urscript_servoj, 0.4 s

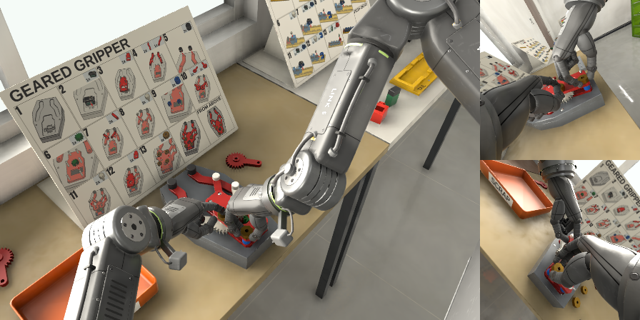R joints 119 21 -130 128 54 -60 114, 437 -41 76, -2 -1 -100, 99 12 -2, 15, tips 14 26 104, 20 52 104, 5 54 104, -8 34 51, -17 34 46. L joints 69 34 -77 89 112 -53 -35, 495 3 65, -21 -26 -94, -20 95 -22, 0, tips 27 -65 79, 24 -93 102, 4 -33 53, -8 -32 49, -19 -32 46. Torso joints 605. Base. Camera 200 315 701, 40 -57 -72, -81 -59 1
servoj([2.0771, 0.3622, -2.2634, 2.2394, 0.9360, -1.0424, 1.9857]) # right
rq_move(209) # right
set_thumb([0.014, 0.026, 0.104]) # right
set_index([0.020, 0.052, 0.104]) # right
set_middle([0.005, 0.054, 0.104]) # right
set_ring([-0.008, 0.034, 0.051]) # right
set_little([-0.017, 0.034, 0.046]) # right
servoj([1.2067, 0.5947, -1.3476, 1.5551, 1.9553, -0.9332, -0.6118]) # left
rq_move(255) # left
set_thumb([0.027, -0.065, 0.079]) # left
set_index([0.024, -0.093, 0.102]) # left
set_middle([0.004, -0.033, 0.053]) # left
set_ring([-0.008, -0.032, 0.049]) # left
set_little([-0.019, -0.032, 0.046]) # left
set_torso([0.605])
set_base([0.000, 0.000, 0.0000])

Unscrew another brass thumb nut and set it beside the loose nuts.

servoj([2.1158, 0.5461, -2.4028, 2.1128, 1.3457, -0.2998, 0.5659]) # right
rq_move(255) # right
set_thumb([0.011, 0.035, 0.101]) # right
set_index([0.020, 0.049, 0.104]) # right
set_middle([0.005, 0.048, 0.103]) # right
set_ring([-0.008, 0.034, 0.049]) # right
set_little([-0.017, 0.034, 0.044]) # right
servoj([1.2094, 0.5924, -1.3559, 1.5518, 1.9466, -0.9354, -0.6030]) # left
set_index([0.021, -0.084, 0.105]) # left
set_ring([-0.008, -0.032, 0.050]) # left
set_little([-0.018, -0.032, 0.046]) # left
set_base([0.000, 0.000, -0.0002])
